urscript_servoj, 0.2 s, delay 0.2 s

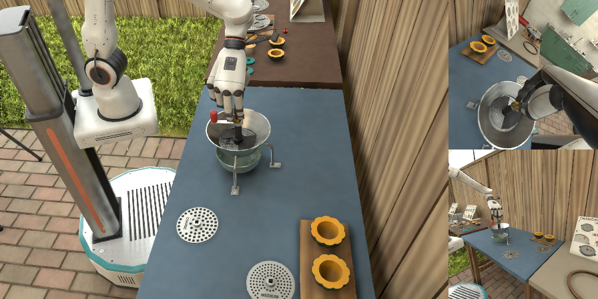R joints 21 7 112 -64 85 89, 442 -294 231, 0 0 -100, -48 -88 0, 0, tips 19 57 175, 33 72 176, 9 79 178, -14 58 82, -31 59 74. Torso joints 497. Base. Camera 242 -1134 923, 13 70 -70, 97 -23 -6
servoj([0.3699, 0.1143, 1.9579, -1.1132, 1.4817, 1.5520])
rq_move(255)
set_thumb([0.019, 0.057, 0.175])
set_index([0.033, 0.072, 0.176])
set_middle([0.009, 0.079, 0.178])
set_ring([-0.014, 0.058, 0.082])
set_little([-0.031, 0.059, 0.074])
set_torso([0.497])
set_base([0.000, 0.000, 0.0000])

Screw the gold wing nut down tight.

servoj([0.3780, 0.2208, 1.8267, -1.1183, 1.7070, 1.6460])
set_thumb([0.027, 0.082, 0.165])
set_index([0.030, 0.061, 0.171])
set_middle([0.008, 0.064, 0.170])
set_ring([-0.014, 0.060, 0.079])
set_little([-0.030, 0.059, 0.072])
set_base([0.000, 0.000, 0.0001])
